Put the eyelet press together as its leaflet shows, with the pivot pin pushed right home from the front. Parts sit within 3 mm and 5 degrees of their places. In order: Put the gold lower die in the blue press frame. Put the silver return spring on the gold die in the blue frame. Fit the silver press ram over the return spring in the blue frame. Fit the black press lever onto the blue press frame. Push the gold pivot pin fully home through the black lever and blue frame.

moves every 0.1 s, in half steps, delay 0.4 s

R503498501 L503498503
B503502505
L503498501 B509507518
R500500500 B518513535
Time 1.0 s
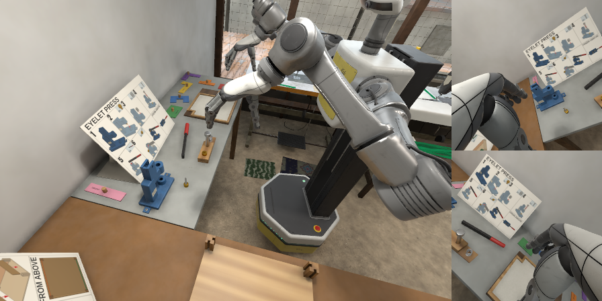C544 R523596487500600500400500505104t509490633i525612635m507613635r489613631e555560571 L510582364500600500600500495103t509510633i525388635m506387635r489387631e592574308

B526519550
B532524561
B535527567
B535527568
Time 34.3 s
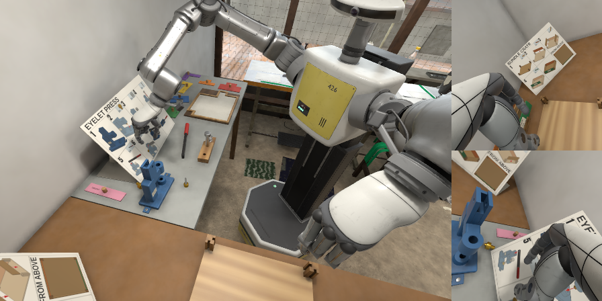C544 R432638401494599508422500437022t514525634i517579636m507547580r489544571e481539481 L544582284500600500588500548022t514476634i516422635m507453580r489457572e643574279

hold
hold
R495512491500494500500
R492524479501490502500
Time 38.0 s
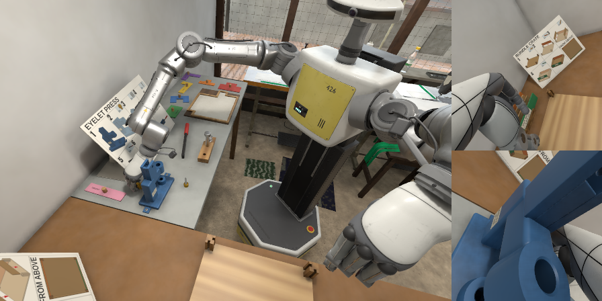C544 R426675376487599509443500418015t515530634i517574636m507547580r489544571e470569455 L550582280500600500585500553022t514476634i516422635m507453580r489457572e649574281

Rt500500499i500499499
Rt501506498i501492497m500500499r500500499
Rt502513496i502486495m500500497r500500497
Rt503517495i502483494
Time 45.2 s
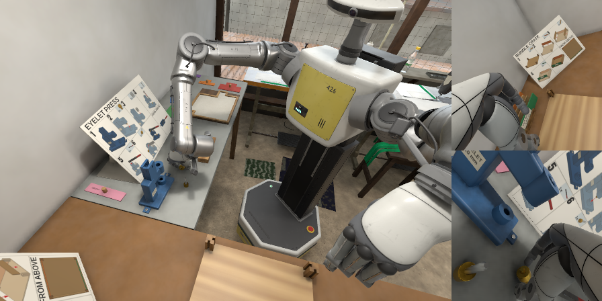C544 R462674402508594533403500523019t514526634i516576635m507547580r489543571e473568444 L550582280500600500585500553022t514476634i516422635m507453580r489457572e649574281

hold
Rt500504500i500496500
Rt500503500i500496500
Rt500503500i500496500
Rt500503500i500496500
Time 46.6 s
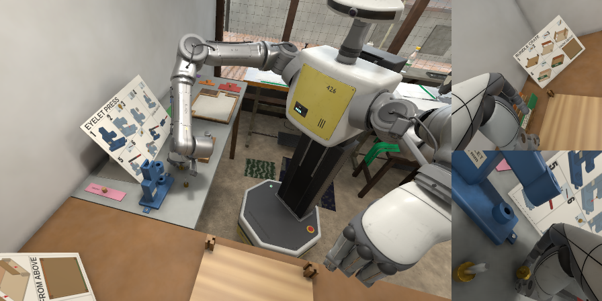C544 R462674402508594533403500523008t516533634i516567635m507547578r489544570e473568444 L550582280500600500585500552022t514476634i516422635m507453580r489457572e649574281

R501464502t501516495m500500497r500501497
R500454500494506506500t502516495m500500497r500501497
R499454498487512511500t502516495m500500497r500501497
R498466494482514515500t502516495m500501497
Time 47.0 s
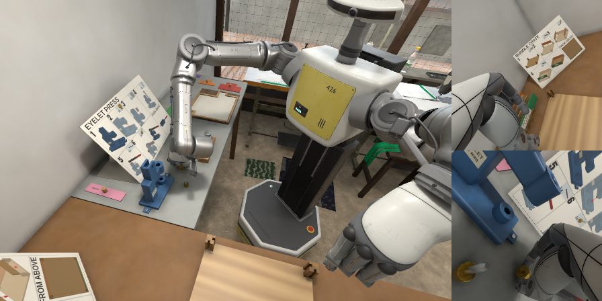C544 R462674402508594533403500523008t516533634i517567635m507547573r489544565e473568444 L550582280500600500585500552022t514476634i516422635m507453580r489457572e649574281

R495480493478518516500t502516495r500501498
R495490491477520519500t502516495m500501499r500501499
R495494491477520519500t502516495
R497496492477520519500t502516495
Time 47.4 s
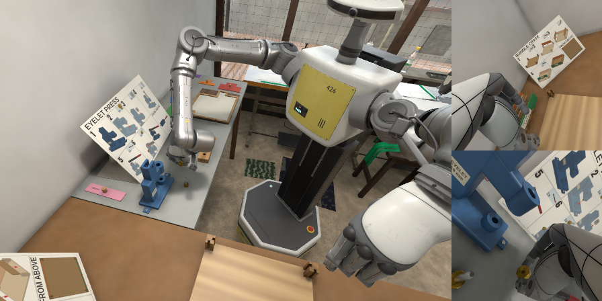C544 R462666401505596528404497527008t516533634i517567635m507547570r489545562e473563446 L550582280500600500585500552022t514476634i516422635m507453580r489457572e649574281

R497496492475520520500
R497496492475520520500
R497498492475520520500
R497498492475520520500
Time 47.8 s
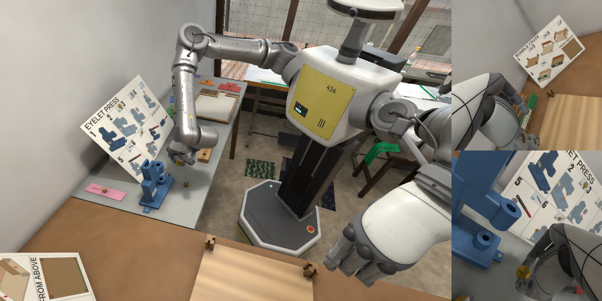C544 R460664398494599511410490543008t516533634i517567635m507548568r489546560e473562447 L550582280500600500585500552022t514476634i516422635m507453580r489457572e649574281

R497498491476520522500
R497496491478520521500
R498498490477520519500
R498498490475520520500
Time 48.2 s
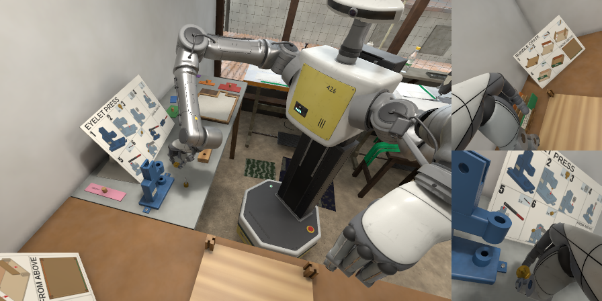C544 R459663396482598496418487556008t516533634i517567635m507548568r489546560e473563447 L550582280500600500585500552022t514476634i516422635m507453580r489457572e649574281

R497498491475520520500
R497498492475520520500
R497498491475520520500
R498500490476520522500
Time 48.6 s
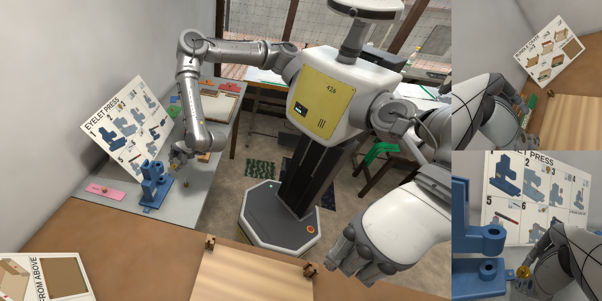C544 R457663393466593484430487570008t516533634i517567635m507548568r489546560e473566444 L550582280500600500585500553022t514476634i516422635m507453580r489457572e649574281

R498500490476520522500
R498500490477518519500
R497498491480518516500
R498498494485514512500
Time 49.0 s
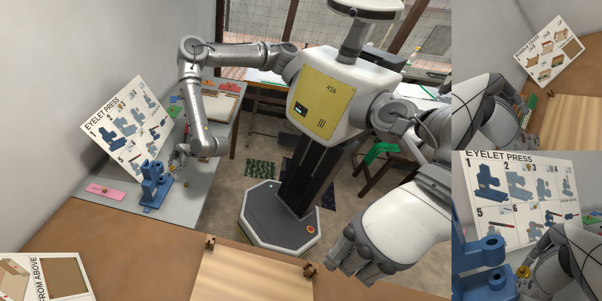C544 R456662390450583474442491581008t516533634i517567635m507548568r489546560e474570442 L550582280500600500585500552022t514476634i516422635m507453580r489457572e649574281

R499498498490508508500
hold
R501498502
R501498502498500501500
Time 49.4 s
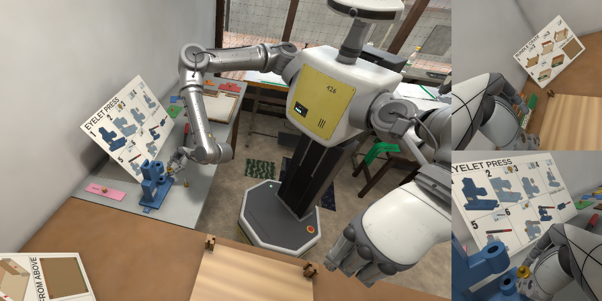C544 R454662387436570469455498589008t516533634i517567635m507548568r489546560e475575438 L550582280500600500585500553022t514476634i516422635m507453580r489457572e649574281

hold
hold
R490500497
R480502492
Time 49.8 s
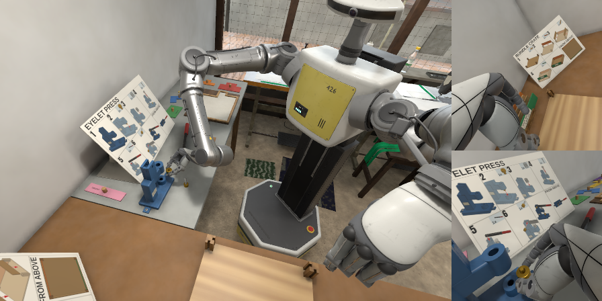C544 R454662386432567469459501591008t516533634i517567635m507548568r489546560e475576437 L550582280500600500585500552022t514476634i516422635m507453580r489457572e649574281

R474504488
R471506485
R474504488
R482502492
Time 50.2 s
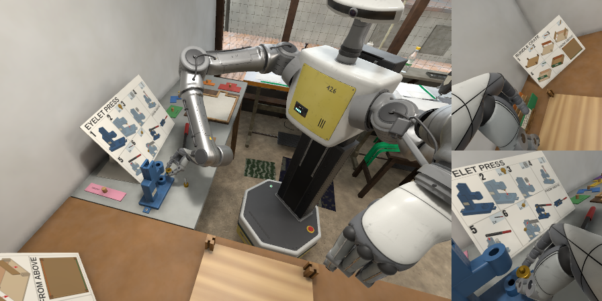C544 R453662385432566468459501591008t516533634i517567635m507548568r489546560e475577437 L550582280500600500585500552022t514476634i516422635m507453580r489457572e649574281

hold
R498498501
hold
hold
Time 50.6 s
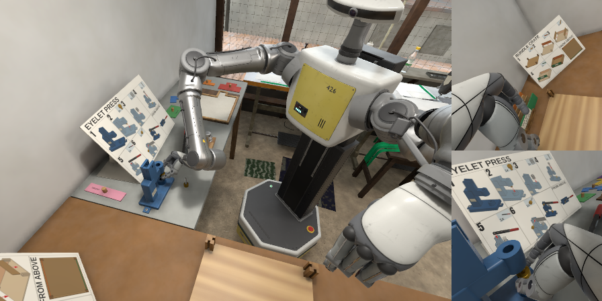C544 R447663382432566469459501591008t516533634i517567635m507548568r489546560e476578436 L550582280500600500585500553022t514476634i516422635m507453580r489457572e649574281

hold
R501502504
R503504503
R503506503
R501506502
R499506503
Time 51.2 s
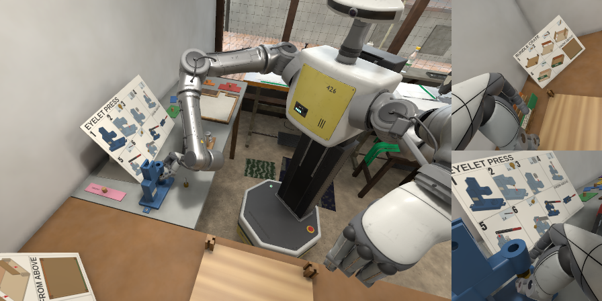C544 R446663382432566468459501591008t516533634i517567635m507548568r489546560e476578436 L550582280500600500585500553022t514476634i516422635m507453580r489457572e649574281

R501508502t504516495i502484494
R501508502t504516495
R501508504t504516495
R501508504t504516496
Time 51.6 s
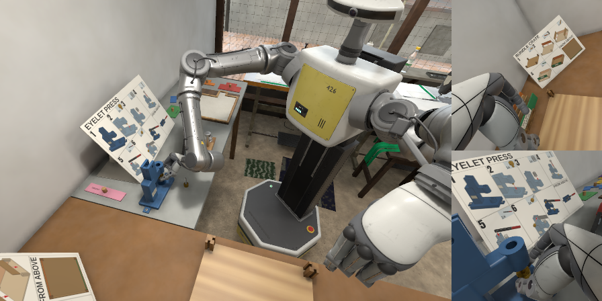C544 R446665382432566468459501591008t516533634i517567635m507548568r489546560e476579435 L550582280500600500585500552022t514476634i516422635m507453580r489457572e649574281

R501508502t504516496
R501504502t504516496
Rt505516495
Rt505516495
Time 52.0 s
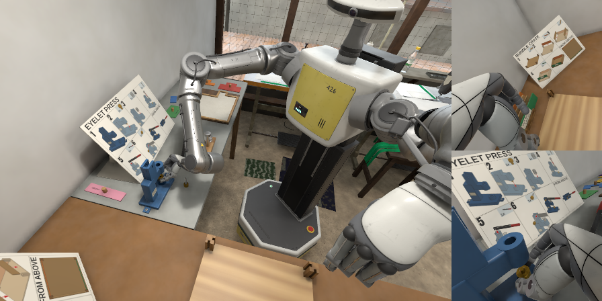C544 R446667382432566468459501591008t516533634i517567635m507548568r489546560e476581435 L550582280500600500585500552022t514476634i516422635m507453580r489457572e649574281

Rt505516495
Rt503512497i501488497
Rt501504499i500496499
Rt500499500i500501500
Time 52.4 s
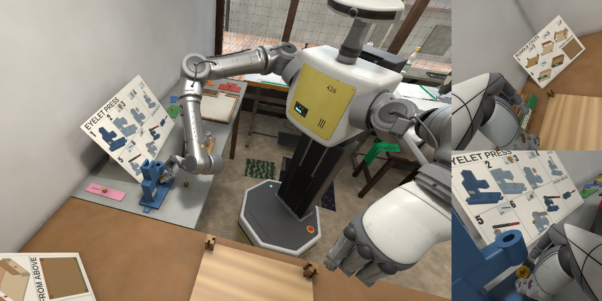C544 R446668382432566468459501591008t516533634i517567635m507548568r489546560e476581435 L550582280500600500585500552022t514476634i516422635m507453580r489457572e649574281

hold
Rt500499500i500501500
hold
Rt499497500i500503500
Rt499493500i500507500m500499504r500499503
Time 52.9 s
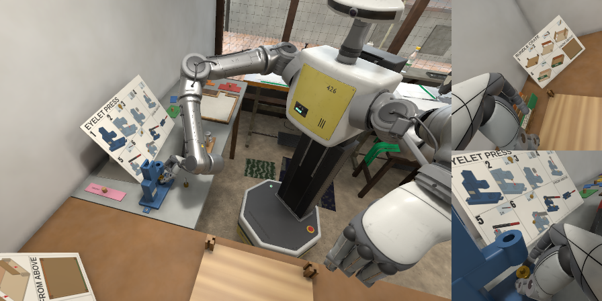C544 R446668382432566468459501591010t516532634i517568635m507548568r489546560e476581435 L550582280500600500585500553022t514476634i516422635m507453580r489457572e649574281

Rt499491500i500510500m500498507r500498506
Rt499494500i499507500m500498508r500497507
Rt500499500i499502500m499500507r500499506
Rm499501505r500500505
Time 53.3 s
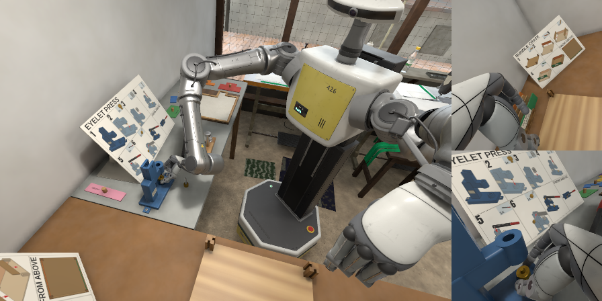C544 R446668382432566468459501591014t515530634i517571635m507548568r489546560e476582435 L550582280500600500585500552022t514476634i516422635m507453580r489457572e649574281

R503496503
R514486508i500499500m500500502r500500502
R527474516
R542458527503496497500
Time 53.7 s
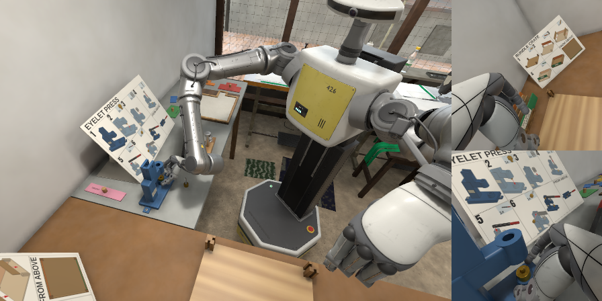C544 R446668382432566468459501591024t514523634i516579635m507546577r489543568e476582435 L550582280500600500585500552022t514476634i516422635m507453580r489457572e649574281

R549448535508490493500
R547452540515484488500
R536462540520478484500
R527472539522476484500
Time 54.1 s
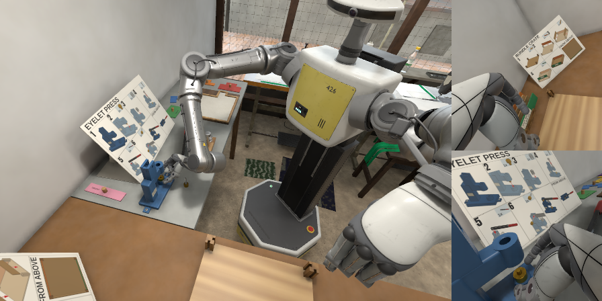C544 R450665384432567468458501591022t514524634i516578635m507547580r489544571e475577437 L550582280500600500585500552022t514476634i516422635m507453580r489457572e649574281

R524476538522474484500
R524476538521474482500e499450532
R524476536521474482500e500450534
R524478536523474481500
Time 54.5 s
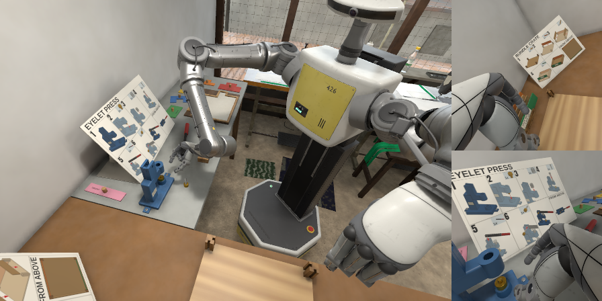C544 R460656391443576468446496584022t514524634i516578635m507546580r489544571e474566444 L550582280500600500585500552022t514476634i516422635m507453580r489457572e649574281

R524478536523474481500
R522478537521474482500
R522478537521474482500
R524478536521474482500
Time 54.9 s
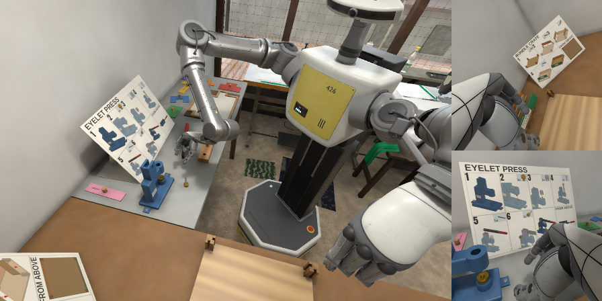C544 R464652398457585470432492573022t514524634i516578635m507546580r489544571e473558450 L550582280500600500585500552022t514476634i516422635m507453580r489457572e649574281

R523478534521474482500
R523478534521474482500
R523478534521474482500
R522480532522476484500
